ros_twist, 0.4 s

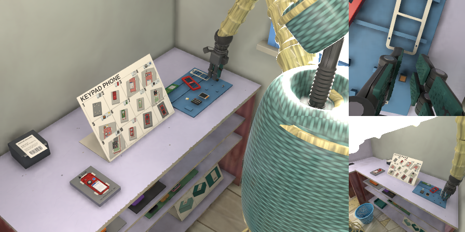R 512 -893 45, 14 -5 -99, -34 -94 0, 22. Camera 111 826 1264, 26 -71 -65, -94 -34 1

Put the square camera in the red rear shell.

twist: {linear: {x: 0.002, y: -0.001, z: -0.015}, angular: {x: 0.00, y: 0.00, z: 0.00}}
gripper: {position: 0.022}
